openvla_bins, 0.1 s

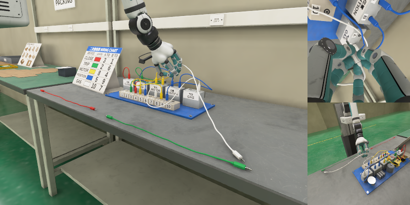R 95 -138 876, 57 59 57, 72 -69 -1, 13, tips 0 -23 145, 9 -4 147, 6 7 146, -8 9 145, -13 -5 147. Camera 302, 2 -96 -29

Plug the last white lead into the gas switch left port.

140 125 136 128 125 114 25 128 128 128 128 128 128 128 128 128 128 128 128 128 128 128
